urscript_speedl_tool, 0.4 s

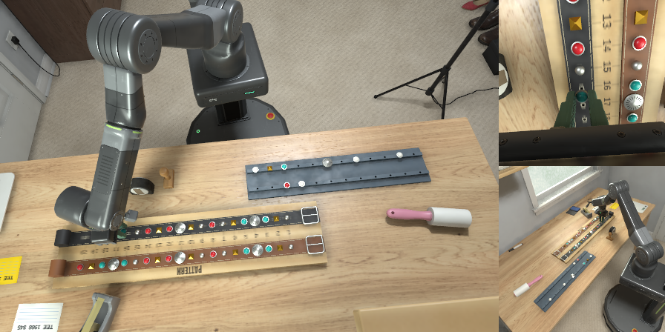R -408 866 220, 0 100 0, 9 0 -100, 17. Base. Camera 928, -5 90 43, 100 5 0

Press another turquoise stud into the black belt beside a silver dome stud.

speedl(in_tool([0.004, -0.002, 0.000, 0.00, 0.00, 0.00]), a=5)
rq_move(255)
set_base([0.000, 0.000, 0.000])
